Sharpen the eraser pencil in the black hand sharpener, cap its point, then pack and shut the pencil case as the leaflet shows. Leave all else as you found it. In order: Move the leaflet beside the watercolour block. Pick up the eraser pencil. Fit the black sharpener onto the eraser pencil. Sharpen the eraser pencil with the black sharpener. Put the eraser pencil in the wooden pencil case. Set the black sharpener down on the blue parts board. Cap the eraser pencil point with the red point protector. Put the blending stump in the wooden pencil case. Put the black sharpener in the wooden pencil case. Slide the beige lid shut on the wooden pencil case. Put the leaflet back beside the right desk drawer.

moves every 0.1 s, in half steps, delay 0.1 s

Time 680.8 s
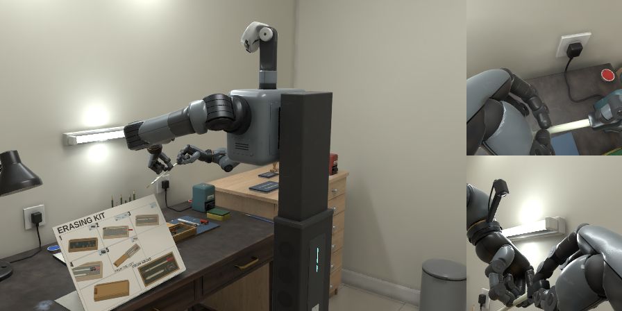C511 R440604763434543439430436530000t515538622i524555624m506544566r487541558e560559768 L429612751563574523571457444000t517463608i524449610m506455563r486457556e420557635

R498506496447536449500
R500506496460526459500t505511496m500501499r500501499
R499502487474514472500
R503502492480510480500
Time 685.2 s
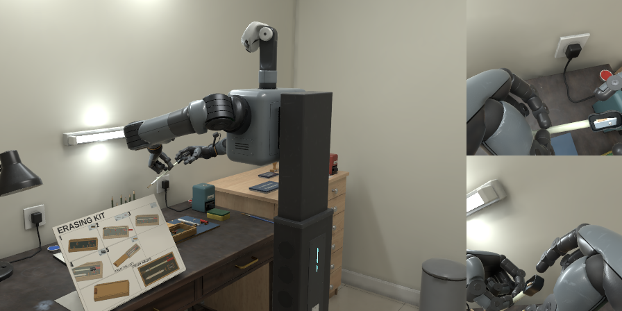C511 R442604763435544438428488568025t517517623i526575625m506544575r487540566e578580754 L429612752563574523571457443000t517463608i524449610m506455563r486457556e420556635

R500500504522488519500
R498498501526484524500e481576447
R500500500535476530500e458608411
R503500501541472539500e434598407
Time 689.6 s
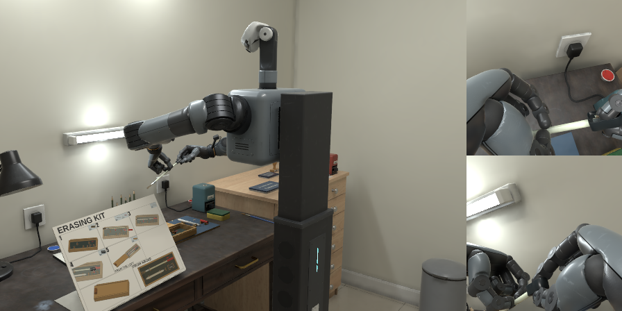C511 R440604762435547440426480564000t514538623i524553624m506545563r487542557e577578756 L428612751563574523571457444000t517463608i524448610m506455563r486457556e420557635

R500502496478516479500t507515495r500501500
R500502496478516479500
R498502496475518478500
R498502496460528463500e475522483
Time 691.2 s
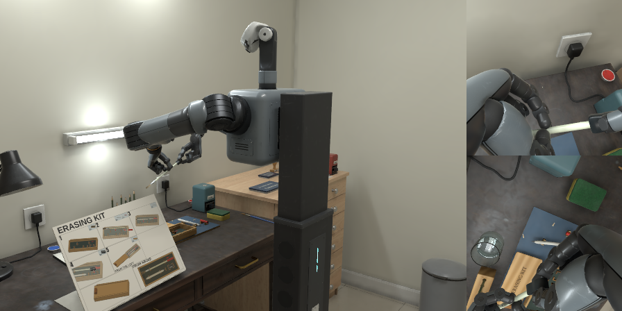C511 R441603761434547441547587517000t515537623i524553624m506545563r486543557e542583752 L428612751563574523571457444000t517463608i524449610m506455563r486457556e420557635

R498504496501498502500
R498504496504496505500t506513496i499489496
R499502498504494505500t503506498i500495498
R501502497504494505500t500499500i500501500
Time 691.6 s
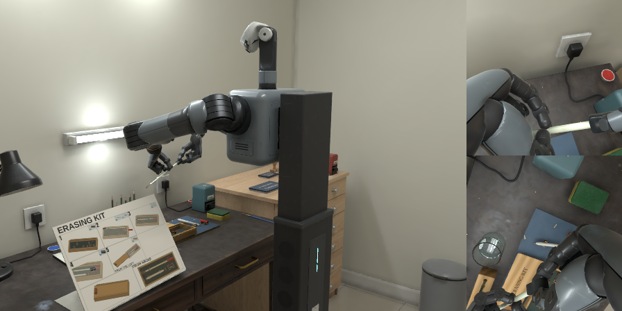C511 R441603761434547441545587520000t515537623i524554624m506545563r486543557e543583752 L428612751563574523571457444000t517463608i524449610m506455563r486457556e420557635

R501502497504496505500t500499500
R501502497504498505500t500499500i500502500
R500500500503498503500t500499500i500503500
R503500501503498503500t501496500i501505500m500500501
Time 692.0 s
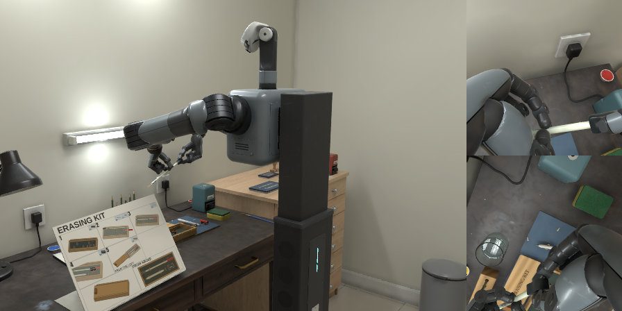C511 R441603761434547441541588524000t514535623i524555624m506545563r486543557e544584752 L429612751563574523571457443000t517463608i524449610m506455563r486457556e420557635

R503498503503496503500t502489500i501513501m500499505r500499504
R503498503507496506500t502485500i502520501m500498507r500497506
R501496502522486519500t501487500m500499507r500498507
R500498500540472537500i501507500m500500506r500499505
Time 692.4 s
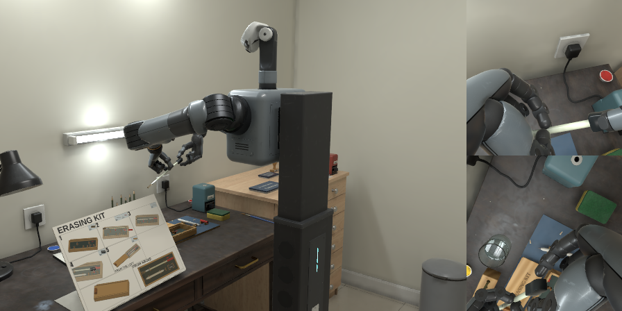C511 R441603762435547441536588530018t516522624i526572625m506543569r487541561e545584752 L429611752563574523570457443000t517463608i524449610m506455563r486457556e420557635

R503498501556460552500r500500504
R503498501567454562500e586520488
R503500501571450567500m500500501
R502500504573450566500
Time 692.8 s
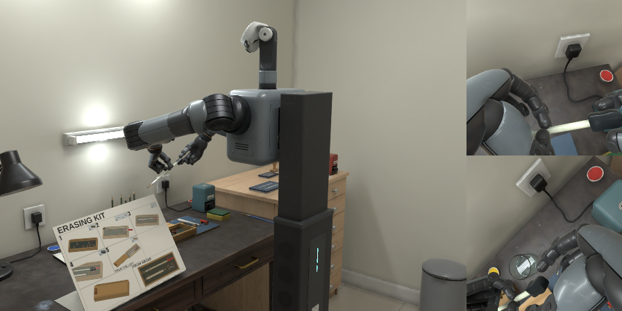C511 R441602762435547440487570570025t516517623i526575625m506543574r487540566e559588751 L429611752563574523571457443000t517463608i524449610m506455563r486457556e420557635

R502502504574450568500
R499502503571450567500
R500500504557460554500
R500500504536476537500
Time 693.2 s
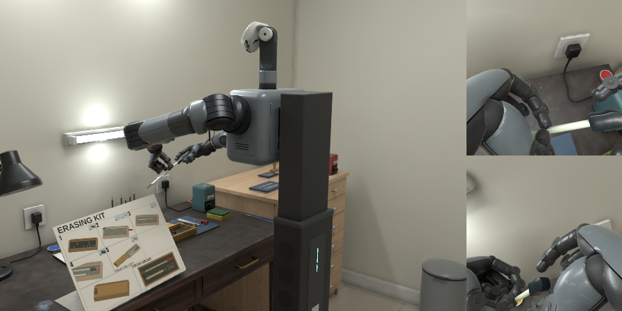C511 R441603762436548440436510576025t516517623i526575625m506543574r487540566e574589747 L429611752563574523571457443000t517463608i524449610m506455563r486457556e420557635

R501502502525482526500
R500500500524482524500e509452540
R499498503525484522500e503450540
R501502506525484522500e495484513
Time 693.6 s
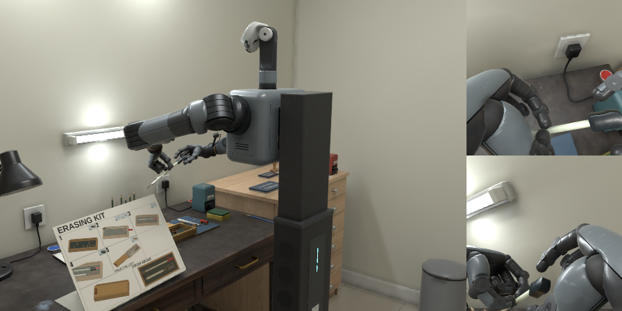C511 R441603762435547440426480565025t516517623i526575625m506543574r487540566e578582753 L429612752563574523571457443000t517463608i524449610m506455563r486457556e420557635

R500502504528482523500e483540472
R498498501529478526500e469578440
R500500500530478528500e455580428
R500500500533478529500e445564435
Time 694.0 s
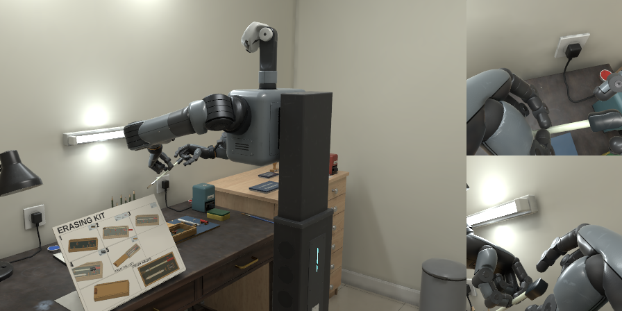C511 R441603763435547440424455547025t516517623i526575625m506543574r487540566e574588749 L429612752563574523571457443000t517463608i524449610m506455563r486457556e420557635

R500500500540472535500e427548445
R498502501554460548500
R496500500565454557500t501503500i500497500
R493494499561458554500t501504500
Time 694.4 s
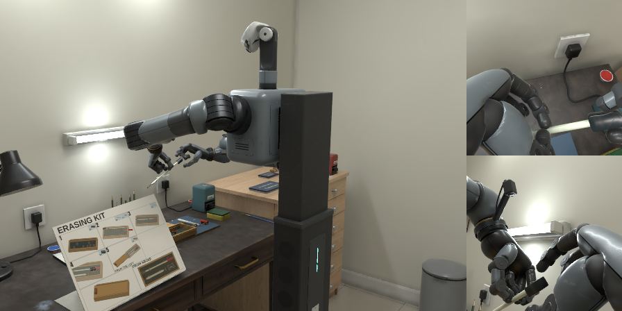C511 R441603763435547441438422507025t516517623i526575625m506543574r487540566e559598738 L429611751563574523571457443000t517463608i524449610m506455563r486457556e420557635

R495492498547466542500t500501500i500499500
R499494498525482522500t500502500i500498500
Rt500508499i499492499m500500498r500500498
Rt500501500i500499500m500501500r500500501
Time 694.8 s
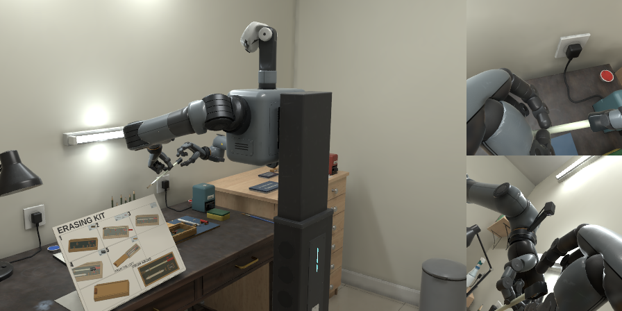C511 R440602763434546441461412474020t517520623i526572625m506543574r487540566e545593742 L429612752563574523571457443000t517463608i524449610m506455563r486457556e420557635

Rr500500501
hold
Rt500501500i500499500m500500501
R499500498503496503500t500505500i500496500
